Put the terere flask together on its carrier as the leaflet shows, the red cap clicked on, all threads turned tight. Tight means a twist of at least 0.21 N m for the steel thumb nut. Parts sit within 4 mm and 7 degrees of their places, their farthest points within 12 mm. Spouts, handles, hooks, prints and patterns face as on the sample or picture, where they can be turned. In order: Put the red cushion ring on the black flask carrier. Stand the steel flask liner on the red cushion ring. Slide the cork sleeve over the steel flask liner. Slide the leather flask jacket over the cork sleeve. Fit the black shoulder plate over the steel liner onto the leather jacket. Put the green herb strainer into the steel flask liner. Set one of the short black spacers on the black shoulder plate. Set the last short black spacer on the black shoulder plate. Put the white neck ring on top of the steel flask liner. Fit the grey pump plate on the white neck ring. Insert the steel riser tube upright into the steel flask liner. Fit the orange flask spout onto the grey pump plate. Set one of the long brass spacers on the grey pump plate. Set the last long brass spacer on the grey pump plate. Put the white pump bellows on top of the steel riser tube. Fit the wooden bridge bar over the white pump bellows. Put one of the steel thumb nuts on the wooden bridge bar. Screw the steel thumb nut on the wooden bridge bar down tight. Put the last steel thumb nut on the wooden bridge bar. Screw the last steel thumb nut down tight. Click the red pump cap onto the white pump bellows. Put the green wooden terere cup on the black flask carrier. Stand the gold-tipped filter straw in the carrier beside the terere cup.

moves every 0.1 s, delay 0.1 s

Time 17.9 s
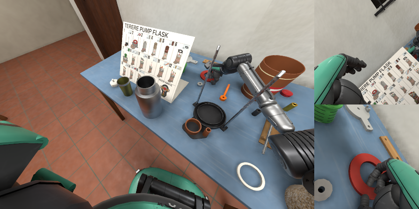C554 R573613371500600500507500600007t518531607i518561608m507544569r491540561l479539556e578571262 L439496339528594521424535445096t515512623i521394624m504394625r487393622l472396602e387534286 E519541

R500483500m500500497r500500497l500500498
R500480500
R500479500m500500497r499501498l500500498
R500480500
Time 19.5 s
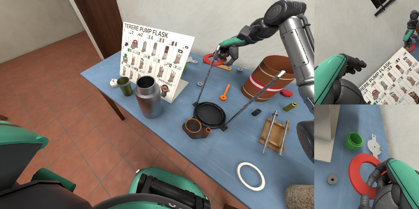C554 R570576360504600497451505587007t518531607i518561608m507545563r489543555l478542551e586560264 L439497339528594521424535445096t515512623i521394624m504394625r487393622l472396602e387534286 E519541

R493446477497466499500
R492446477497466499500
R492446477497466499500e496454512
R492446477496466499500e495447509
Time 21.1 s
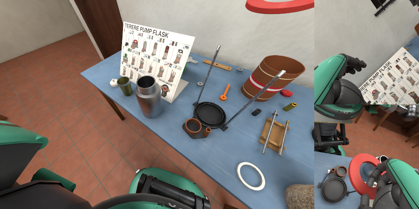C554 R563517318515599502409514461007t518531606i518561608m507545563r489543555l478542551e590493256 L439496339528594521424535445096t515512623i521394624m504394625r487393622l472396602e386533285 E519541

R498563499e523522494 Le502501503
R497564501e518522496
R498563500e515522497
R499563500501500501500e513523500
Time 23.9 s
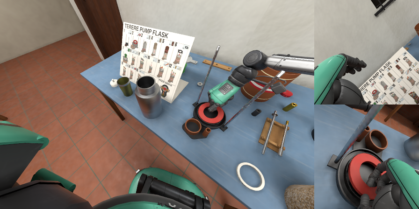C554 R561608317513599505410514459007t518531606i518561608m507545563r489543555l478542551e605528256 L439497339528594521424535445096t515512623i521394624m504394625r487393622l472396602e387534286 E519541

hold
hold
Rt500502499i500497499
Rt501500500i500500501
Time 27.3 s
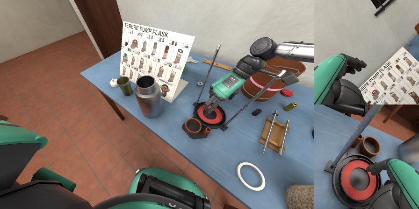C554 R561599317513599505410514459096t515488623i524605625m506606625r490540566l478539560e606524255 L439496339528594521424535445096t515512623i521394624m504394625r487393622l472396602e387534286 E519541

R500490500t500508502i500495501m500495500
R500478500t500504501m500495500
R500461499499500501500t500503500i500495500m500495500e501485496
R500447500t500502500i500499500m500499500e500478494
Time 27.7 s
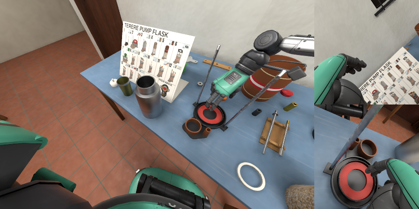C554 R561593317513599505410514459092t515494625i523600626m506601625r490540566l478539560e606522254 L439496339528594521424535445096t515512623i521394624m504394625r487393622l472396602e387534286 E519541

R500438500499499502500t500507501i500497500m500497500r500500498l501501498e498474494
R500435500t500499500i501500500m500499500r501500500l501500500
R500434500499500501500t500503500i500498500m500497500l501500500
R499435500499500501500t500498499i500501500m500499500r500500501l500500501e492478499
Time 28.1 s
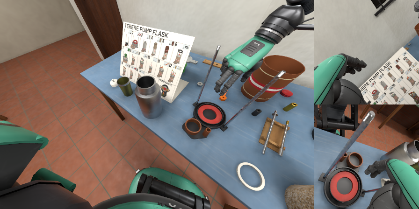C554 R561567317510599505410511458086t515497625i524597626m506599625r490540565l479539559e606513252 L439497339528594521424535445096t515512623i521394624m504394625r487393622l472396602e387534286 E519541

R495436504499500502500e486477505
R487439509499500502500e478478513
R473453519e468484522
R459469528499499501500e456491533
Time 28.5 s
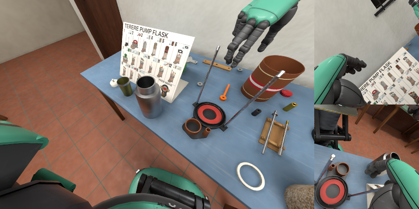C554 R557540320508600504409508458087t515496624i524598626m506598625r490540566l479539560e600504253 L439496339528594521424535445096t515512623i521394624m504394625r487393622l472396602e387534286 E519541

R450485535499499501500e446499539
R446496537499500502500e441511539
R444501532499500502500e436513533
R442502525e433514526
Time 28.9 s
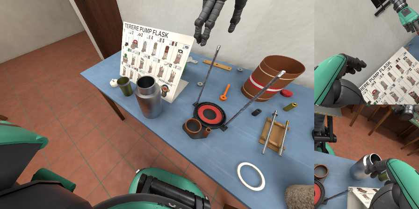C554 R537534334505600502410505458087t515496624i524598626m506598625r490540566l479539560e579503268 L439496339528594521424535445096t515512623i521394624m504394625r487393622l472396602e387534286 E519541

R439501512500500501500e444510516
R437502498500500501500e463508508
R438501486500499502500 Le500499500
R441500476e503498500
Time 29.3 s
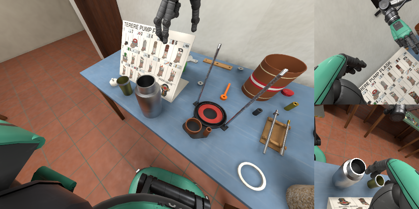C554 R511534337504600501410504457087t515496624i524598626m506598625r490540566l479539560e556506275 L439495339528594521424535445096t515512623i521394624m504394625r487393622l472396602e387533286 E519541

R444501470500500502500
R447510467500500502500
R462526476500500502500
R482545487499500502500e515516504
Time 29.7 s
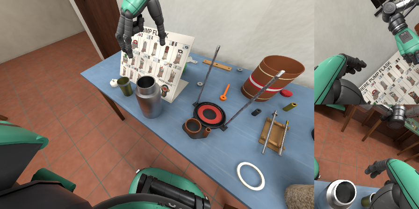C554 R488537326502600501410502456087t515496624i524598626m506598625r490540566l479539560e557507276 L439497339528594521424535445096t515512623i521394624m504394625r487393622l472396602e387534286 E519541

R496549496
R501538499
R501522499
hold
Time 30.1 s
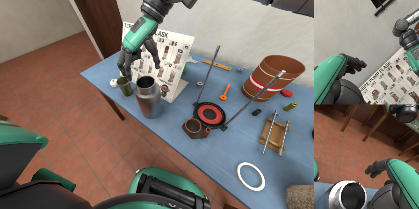C554 R485555323501600499410500456087t515496624i524598626m506598625r490540566l479539560e561514277 L439496339528594521424535445096t515512623i521394624m504394625r487393622l472396602e386534285 E519541

hold
hold
R501509500
R500518499
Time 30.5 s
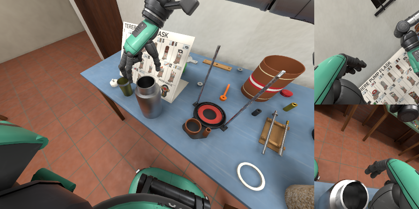C554 R485556323500600500410500457087t515496624i524598626m506598625r490540566l479539560e562515277 L439497339528594521424535445096t515512623i521394624m504394625r487393622l472396602e387534286 E519541

R500521499
R500519499e504516502
R500517500e503514501
R500514500
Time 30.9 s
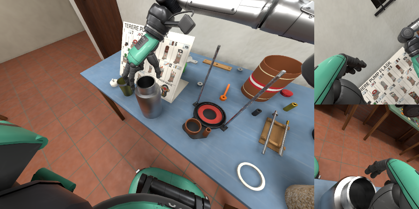C554 R485565323500600499410500456087t515496624i524598626m506598625r490540566l479539560e564520278 L439496339528594521424535445096t515512623i521394624m504394625r487393622l472396602e387534286 E519541

R500507500
hold
hold
R501500500
hold
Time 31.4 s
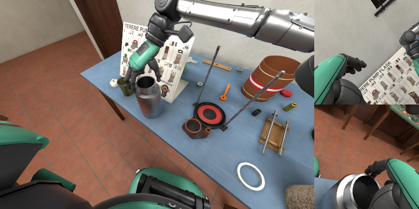C554 R485568323500600500410500456087t515496624i524598626m506598625r490540566l479539560e564523278 L439497339528594521424535445096t515512623i521394624m504394625r487393622l472396602e387534286 E519541

hold
hold
R500500499
hold
R500500500
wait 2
Rt500506500i500496500m500495500
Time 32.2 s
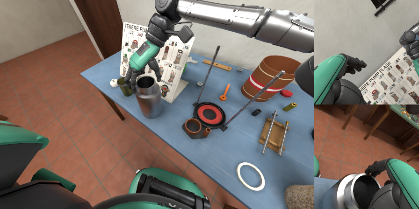C554 R486568323500600500410500456087t515496624i524598626m506598625r490540566l479539560e564523278 L439497339528594521424535445096t515512623i521394624m504394625r487393622l472396602e387534286 E519541

hold
Rt500506500i500496500m500495500
Rt500506500i500496500m500495500
Rt500506500i500496500m500495500
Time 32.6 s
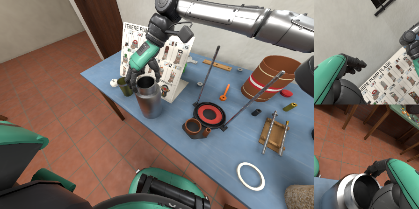C554 R486568323500600500410500456075t515503624i524593626m506592625r490540566l479539560e564523278 L439497339528594521424535445096t515512623i521394624m504394625r487393622l472396602e387534286 E519541

Rt500505500i500496500m500495500
Rt499500500i500496500m500495500
Ri500496500m501500500
Rt500501500i500501500
Rt501516499i500496500m500494499r500500499l500500499
Rt502530497i499489500m499486498r500500497l501500497
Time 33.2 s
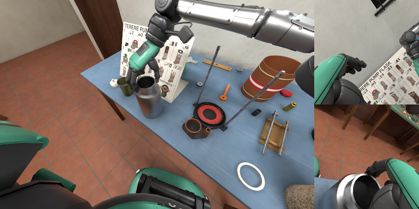C554 R486568323500600500410500456069t515505624i524589626m507589625r490540566l479539560e564523278 L439497339528594521424535445096t515512623i521394624m504394625r487393622l472396602e387534286 E519541

Rt503538493i499482499m499481497
Rr500500497l501501497
Rt503537492i499480498m500480496r500500497
R500494499l500500498
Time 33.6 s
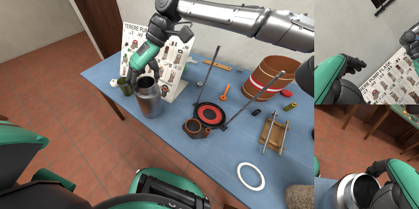C554 R486568323500600500410500456064t515509624i524588626m506588625r490540562l479540556e564523278 L439497339528594521424535445096t515512623i521394624m504394625r487393622l472396602e387534286 E519541

R500485499r500500497l500500498
R500477500
R500472500r500501497l500501498
R500478499
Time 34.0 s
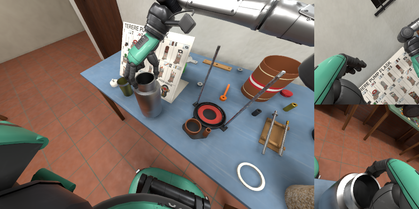C554 R486562323500600500410500456064t515509624i524588625m506587625r490540559l479540554e564521278 L439497339528594521424535445096t515512623i521394624m504394625r487393622l472396602e387534285 E519541

R500488499
Rr500501498l500501498
hold
hold
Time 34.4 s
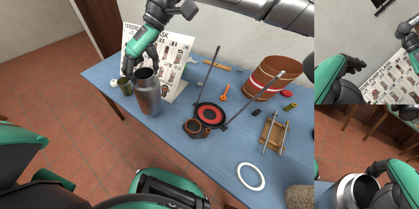C554 R486558323500600500410500456064t515509624i524588625m506587625r490541557l478541551e563519278 L439497339528594521424535445096t515512623i521394624m504394625r487393622l472396602e387534285 E519541

R500488499r499502499
R501477498e499487497
R506462494500502500500e507480493
R515455488500505500500e518478491
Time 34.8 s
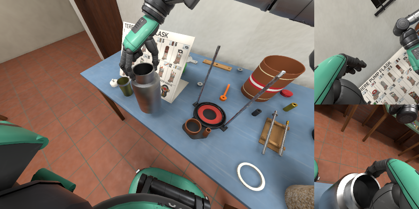C554 R486552323501600500410500457064t515509624i524588625m506587625r490543556l478542551e563517277 L439497339528594521424535445096t515512623i521394624m504394625r487393622l472396602e387534285 E519541

R528460477500508500500e541480483
R539472468500511500500e556485477
R546486463500512500500e563493470
R548494462500513500500e563498464
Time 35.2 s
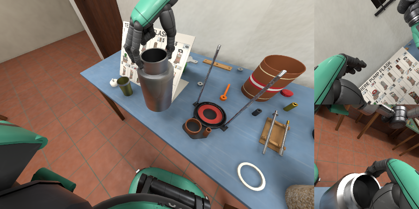C554 R498538312500600500405501469064t515509624i524588625m506587625r490543556l478542551e577508271 L439496339528594521424535445096t515512623i521394624m504394625r487393622l472396602e387534286 E519541

R551498465500515500500e559501458
R554499472499516500500e553503454
R557499487499517500500e543505456
R558499501499518500500e533508461
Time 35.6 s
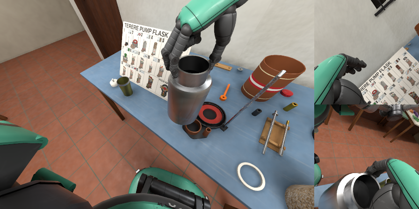C554 R520537299500600501400500490064t516509624i524588625m506587625r490543556l478542551e602509254 L439496339528594521424535445096t515512623i521394624m504394625r487393622l472396602e387534286 E519541

R557500516499518499500e523507470
R554501526500518499500e514506480
R549508529500516499500e510507486
R543519526500514499500e508510490
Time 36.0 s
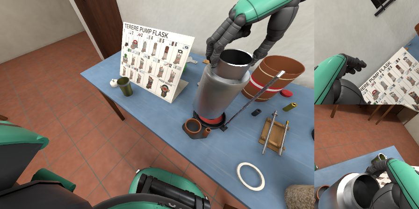C554 R543538307500600500401500516064t516509624i524588625m506587625r490543556l478542551e613512240 L439497339528594521424535445096t515512623i521394624m504394625r487393622l472396602e386534285 E519541

R527533515500509499500e508513491
R510543504e507516493
R501540498e505514496
R499527498e503509497
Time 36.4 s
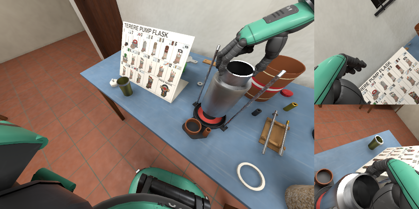C554 R553553312501600500404501527064t516509624i524588625m506587625r490543556l478542551e616517237 L439497339528594521424535445096t515512623i521394624m504394625r487393622l472396602e386534286 E519541

R499514499
hold
hold
hold
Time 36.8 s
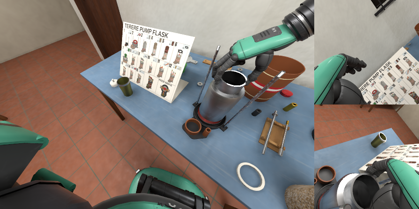C554 R553559311501600500404501527064t516509624i524587625m506587625r490543556l478542551e617520236 L439497339528594521424535445096t515512623i521394624m504394625r487393622l472396602e387534285 E519541

hold
hold
hold
R499498499
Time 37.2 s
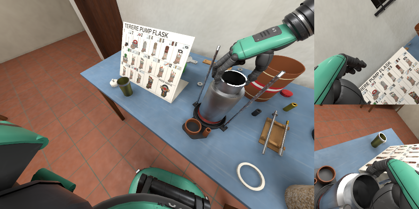C554 R553559311501600500404501527064t516509624i524587625m506587625r490543556l478542551e617520236 L439497339528594521424535445096t515512623i521394624m504394625r487393622l472396602e387534285 E519541

hold
hold
hold
R500503500
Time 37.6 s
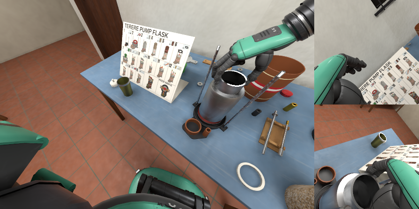C554 R553559311501600500404501526064t516509624i524587625m506587625r490543556l478542551e617520236 L439497339528594521424535445096t515512623i521394624m504394625r487393622l472396602e387534285 E519541

R500509500
R500511499
R499508499
hold
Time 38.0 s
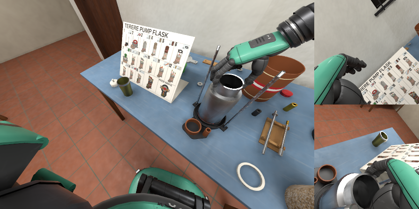C554 R553563311501600500404501526064t516509624i524587625m506587625r490543556l478542551e617521236 L439497339528594521424535445096t515512623i521394624m504394625r487393622l472396602e387534285 E519541

hold
R500498500
hold
hold
R500500500499500501500
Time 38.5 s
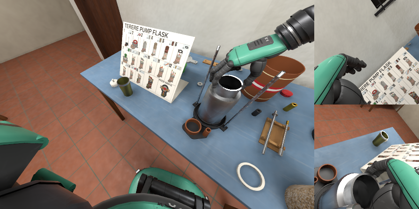C554 R553564312501600500404501526064t516509624i524587625m506587625r490543556l478542551e617522236 L439497339528594521424535445096t515512623i521394624m504394625r487393622l472396602e387534285 E519541

R501502501
hold
hold
hold
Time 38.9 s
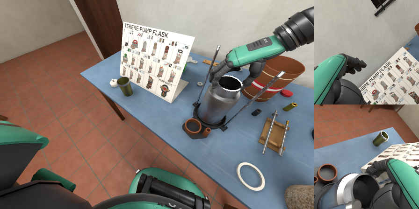C554 R553565312500600499404501526064t516509624i524588625m506587625r490543556l478542551e617522236 L439497339528594521424535445096t515512623i521394624m504394625r487393622l472396602e387534286 E519541

R500500500t501519498i499490500m500490499
Rt501500500i500499500m500499500
Rt500499500i500501500m500501500
Rt500499500i500502500m500502500
Rt500499500i500502500m500502500
R500499499t500498500i500502500m500502500
Rt500491500i500508500m500508500r500498504l500499503
Rt499493500i500507500m500507500
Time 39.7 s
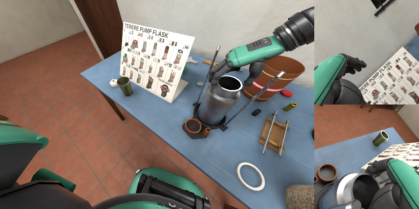C554 R553565312500600499404501526071t516505624i524591625m506590625r490543556l478542551e617523236 L439497339528594521424535445096t515512623i521394624m504394625r487393622l472396602e387534286 E519541

Rt499496500i499503500m500503500r500498507l501498506
Rt500501500i499498500m500498500l500499503
R500495500i500497500r500500504l500500503
R500487500t500501500i500498500r500500502l500500502
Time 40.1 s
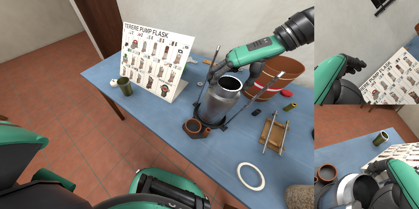C554 R553564312500600499404501526083t515498624i524596625m506596625r490540563l478540556e617522236 L439497339528594521424535445096t515512623i521394624m504394625r487393622l472396602e387534286 E519541

R500478500r500500502
R500472500r500500502l501500501e497487502
R500469499l501500501
R500468500
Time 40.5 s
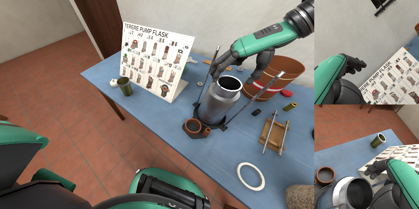C554 R553556312500600499404501527080t515499624i524594625m506594625r490541565l478540558e616519237 L439496339528594521424535445096t515512623i521394624m504394625r487393622l472396602e387534286 E519541

R500468500
R499469500l500499501
R499470500
R500474500e495488503
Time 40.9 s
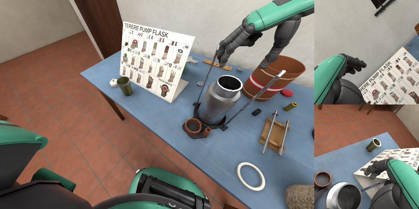C554 R553543312500600499404501527080t515499624i524594625m506594625r490541566l479539559e615515238 L439496339528594521424535445096t515512623i521394624m504394625r487393622l472396602e387534286 E519541

R500482500
R500492500
hold
hold
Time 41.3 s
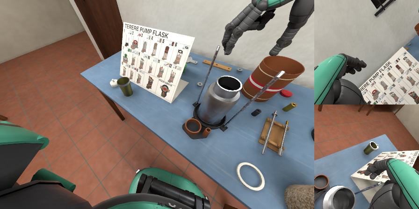C554 R553536312501600499404501527080t515499624i524594625m506594625r490541566l478539560e614512239 L439497339528594521424535445096t515512623i521394624m504394625r487393622l472396602e387534286 E519541

hold
hold
R501500499
hold
hold
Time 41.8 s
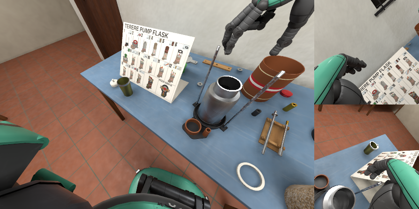C554 R553536312501600499404501527080t515499624i524594625m506594625r490541566l478539560e614512239 L439497339528594521424535445096t515512623i521394624m504394625r487393622l472396602e387534286 E519541

hold
Rt500499500i500502499
Rt500491499i499511497m500506499r500499505l501500501
Rt500478493i499524490m499519494r499509529l501500515
Rt500470486i498526487m498529488r495545547l497521540
